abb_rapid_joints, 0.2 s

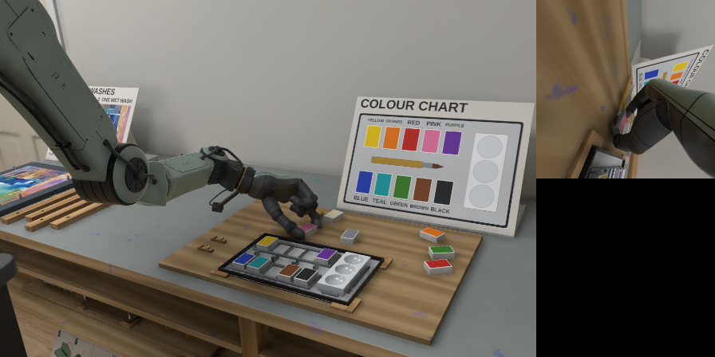R joints 9 24 56 -64 -69 25, 613 -296 850, -43 -67 -60, 83 -55 2, 24, tips 19 25 149, 20 85 150, 8 52 89, -13 49 79. Torso joints 738. Camera -428 -471 1348, 91 23 -33, 21 -97 -8
MoveAbsJ [9.0,24.0,56.2,-63.6,-68.6,25.1], vmax, fine, tool0;
g_MoveTo 24.2;
Set_thumb [19.2,25.4,149.0];
Set_index [19.9,85.1,150.0];
Set_middle [8.2,52.2,89.3];
Set_ring [-13.3,48.8,79.4];
Set_torso [737.8];

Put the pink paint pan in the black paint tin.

MoveAbsJ [9.0,24.0,56.3,-63.6,-68.6,25.0], vmax, fine, tool0;
g_MoveTo 8.9;
Set_thumb [20.2,33.6,147.0];
Set_index [20.8,75.1,148.0];
Set_middle [8.2,51.7,85.2];
Set_ring [-13.3,48.8,75.5];
